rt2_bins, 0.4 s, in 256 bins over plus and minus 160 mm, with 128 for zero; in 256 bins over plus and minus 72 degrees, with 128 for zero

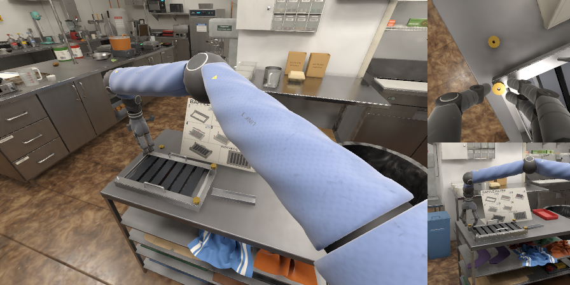R 936 215 64, 1 1 -100, -83 -56 -1, 30, tips 0 -27 176, 15 26 178, -15 25 178. Head -9 35. Camera 145 -14 634, 80 -12 -58, -15 -99 0

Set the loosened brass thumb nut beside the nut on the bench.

0 128 128 128 128 129 52 205 128 128 128 128 128 128 128 128 128 128 128
